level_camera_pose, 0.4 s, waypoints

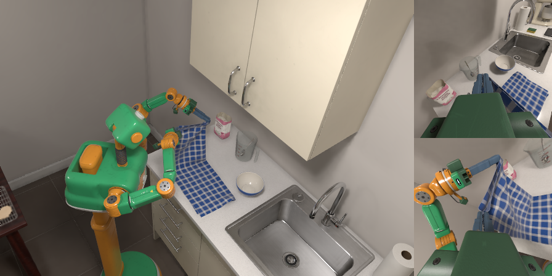R -64 1279 1372, 13 44 89, 41 79 -45, 3. L 89 1285 1470, 83 53 -16, -18 -1 -98, 2. Camera 1597, 5 69 72, 100 -7 0
R484820593513544589541579455003 L522821618583553484482499402002

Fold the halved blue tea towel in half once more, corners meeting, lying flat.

R484821593512545589541579454000 L522822618582555484482499402000
